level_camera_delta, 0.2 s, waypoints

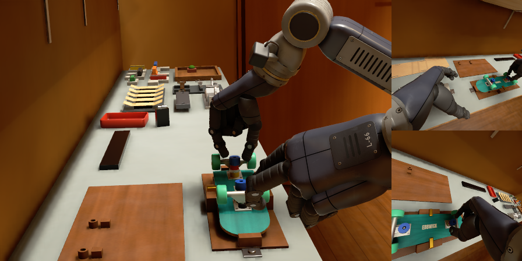R 55 265 864, 0 100 0, -84 0 54, 13, tips 15 27 124, 15 67 125, 6 44 72, -10 40 64, -22 39 57. L 111 210 539, -3 71 71, 100 0 4, 92, tips 15 7 124, 24 -100 125, 7 -100 126, -10 -40 66, -22 -39 59. Base. Camera 331, -1 26 97, 100 3 0

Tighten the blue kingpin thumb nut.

R500501500499398500501t500500500i500500500m500500502r500500501l501500502 L500500501500501499501t500500500i500500500r500500500l500500500 B500500500
